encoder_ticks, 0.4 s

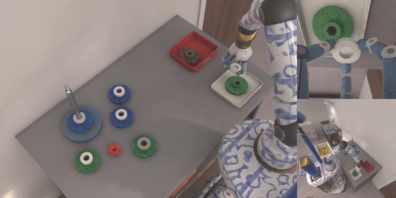R joints 22 36 -16 113 17 33 -23, 410 -245 101, 0 -1 -100, 90 -44 0, 40, tips 0 -29 147, 24 14 146, -24 14 146. Torso joints 592. Base. Camera 1 610 1232, 41 -36 -84, -69 -72 -3
2296,2459,1865,3331,2242,2424,1782,40,0,-29,147,24,14,146,-24,14,146,592,0,0,2048

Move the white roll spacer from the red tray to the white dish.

2274,2435,1791,3403,2322,2403,1900,26,0,-18,143,10,6,141,-10,9,141,592,0,0,2048
